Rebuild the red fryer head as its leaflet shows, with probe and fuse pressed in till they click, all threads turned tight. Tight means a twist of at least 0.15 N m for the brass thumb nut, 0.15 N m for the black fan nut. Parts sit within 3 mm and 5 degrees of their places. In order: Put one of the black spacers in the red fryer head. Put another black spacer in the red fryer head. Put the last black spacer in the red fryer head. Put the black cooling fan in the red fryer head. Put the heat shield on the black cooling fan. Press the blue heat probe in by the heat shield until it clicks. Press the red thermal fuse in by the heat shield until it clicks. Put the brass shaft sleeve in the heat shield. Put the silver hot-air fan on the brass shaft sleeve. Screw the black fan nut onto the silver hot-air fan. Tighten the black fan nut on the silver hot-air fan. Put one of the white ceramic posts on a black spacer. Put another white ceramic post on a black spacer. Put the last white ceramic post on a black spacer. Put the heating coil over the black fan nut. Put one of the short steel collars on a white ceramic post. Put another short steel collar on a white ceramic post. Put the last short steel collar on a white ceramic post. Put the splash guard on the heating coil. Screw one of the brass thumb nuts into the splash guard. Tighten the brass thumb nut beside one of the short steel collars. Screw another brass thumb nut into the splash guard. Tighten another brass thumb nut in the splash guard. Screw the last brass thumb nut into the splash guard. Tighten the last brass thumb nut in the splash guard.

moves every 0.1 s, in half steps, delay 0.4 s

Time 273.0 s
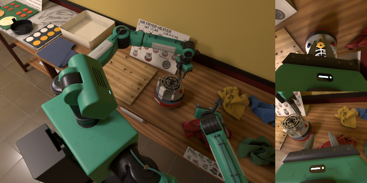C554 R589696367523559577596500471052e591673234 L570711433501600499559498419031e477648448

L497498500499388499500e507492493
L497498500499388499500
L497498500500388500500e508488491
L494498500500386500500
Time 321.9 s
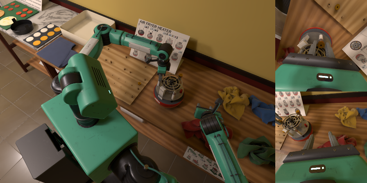C554 R589696367523559577596500471052e591673234 L537711429500600500511500599031e450656463

L497498500501390499500
L497498500501390499500
L496498498500390500500
L497498500500390500500e500496500
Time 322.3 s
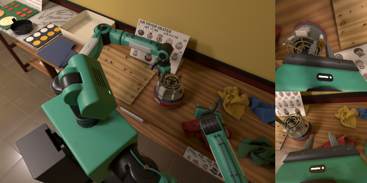C554 R589696367523559577596500471052e591674234 L537711429499600500439500579031e450655463

L497498500500390500500
L497498500500390500500
L499500499499390499500e500498500
L497498500499390499500
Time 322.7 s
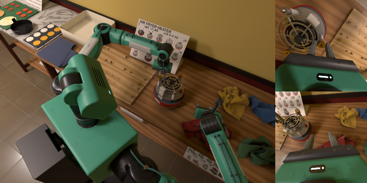C554 R589696367523559577596500471052e591673234 L537711428499600500401499511031e450654463

L497498500500390500500
L497498500500390500500e506496498
L499498499500390500500
L497498500500390500500e501492499
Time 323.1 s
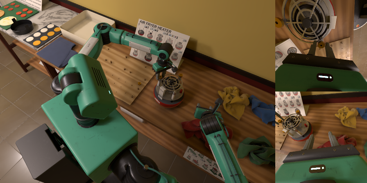C554 R589696367523559577596500471052e591673234 L537711429500600499423499436031e450653463

L497498500500390500500
L497498500501390499500
L497498500500390500500e500496500
L497498500499390499500
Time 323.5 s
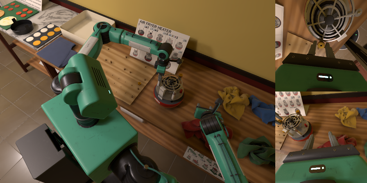C554 R589696367523559577596500471052e591673234 L537711428500600499492499400031e450652463

L497498500499390499500e501492499
L497498500500390500500
L497496500500398500500
L497498500501436499500
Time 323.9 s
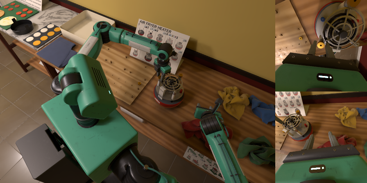C554 R589696367523559577596500471052e591673234 L537711429500600500566500425031e450651463

L497500500501476499500
L497498500500496500500
L497498500500500500469
hold
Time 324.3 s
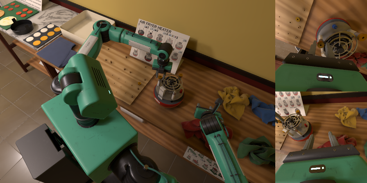C554 R589696367523559577596500471052e591673234 L537711429500600500599500490031e450650463

hold
hold
L499498499499508499500
L499498499499544499500e500500500
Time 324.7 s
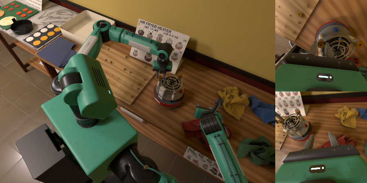C554 R589696367523559577596500471052e591673234 L537711429500600501600500494023e450650463

L499498499500582500500
L499498499500602500500
L499498499500606500500e504504499
L500500500500608500500
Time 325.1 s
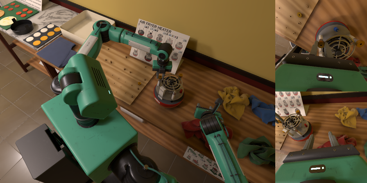C554 R589696367523559577596500471052e591673234 L537711429500600500598500482023e450650463

L500500500500608500500
L500500500500608500500
L500500500500608500500e504504499
L500500500500608500500
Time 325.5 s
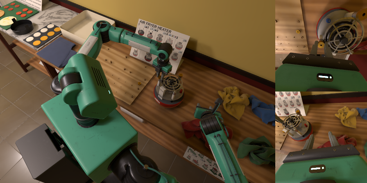C554 R589696367523559577596500471052e591673234 L536711429500600500559500419022e450651463

L499500499500606500500
L499500499500606500500
L499500499500608500500e504506499
L499500499500608500500
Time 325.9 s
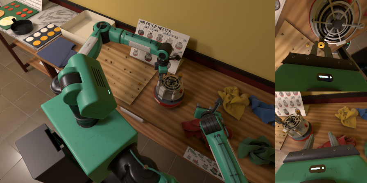C554 R589696367523559577596500471052e591673234 L536711429500600499484499401022e450652463

L499500499500608500500e504504499
L499500499500608500500
L499500499500606500500
L499500499500606500500e504506499
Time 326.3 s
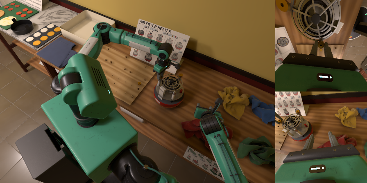C554 R589696367523559577596500471052e591673234 L537711429499600500419499441022e450654463

L499500499500608500500
L499500499500608500500e504504499
L499500499500600500500
L499500499500564500500
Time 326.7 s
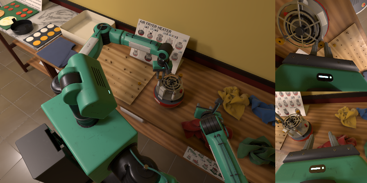C554 R589696367523559577596500471052e591673234 L537711429499600500401499514022e450655463

L499500499500526500500
hold
hold
L499500499500502500515
